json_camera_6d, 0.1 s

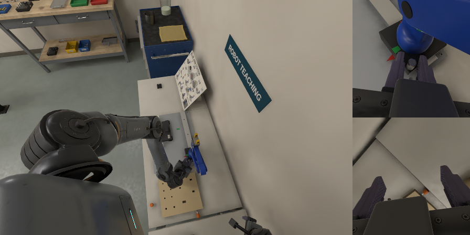R 309 519 639, 8 51 86, -36 82 -45, 94. L 82 288 941, 43 -25 87, 83 49 -27, 24. Base. Head 61 61. Camera 1781, 0 -48 -88
{"right": {"position": [0.309, 0.519, 0.639], "rotation": [0.927, 0.276, -0.253, -0.365, 0.818, -0.445], "gripper": 0.094}, "left": {"position": [0.082, 0.288, 0.941], "rotation": [0.364, -0.834, -0.415, 0.827, 0.494, -0.267], "gripper": 0.024}, "base": [0.000, 0.000, 0.000], "head": [1.069, 1.070]}

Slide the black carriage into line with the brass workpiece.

{"right": {"position": [0.309, 0.519, 0.639], "rotation": [0.927, 0.276, -0.253, -0.365, 0.818, -0.445], "gripper": 0.094}, "left": {"position": [0.082, 0.289, 0.940], "rotation": [0.364, -0.834, -0.415, 0.827, 0.494, -0.267], "gripper": 0.000}, "base": [0.000, 0.000, 0.000], "head": [1.067, 1.070]}
